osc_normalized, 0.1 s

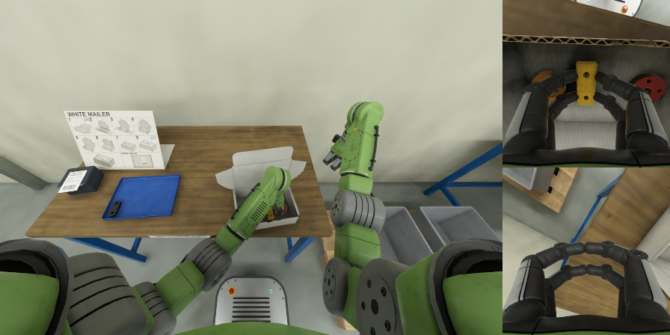R 562 -356 160, 1 0 -100, -55 83 0, 0, tips 18 -8 130, 18 5 130, -18 7 130, -18 -7 130. L 415 -82 18, 0 0 -100, -17 99 0, 21, tips 18 18 145, 18 -19 145, -18 -19 145, -18 19 145. Base. Head 0 52. Camera 109 -2 725, 61 0 -79, 0 -100 0

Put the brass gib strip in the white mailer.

[0.000, 0.000, 0.000, 0.000, 0.000, 0.000, 1.00, 0.000, 0.000, 0.000, 0.000, 0.000, 0.000, 0.000, 0.000, 0.000, 0.000, 0.000, 0.000, 0.000, 0.000, 0.000, 0.000, 0.000, 0.000, 0.90, 0.000, 0.038, 0.025, 0.000, -0.049, 0.039, 0.000, -0.050, 0.039, 0.000, 0.053, 0.038, 0.000, 0.000, 0.000, 0.000, 0.000]
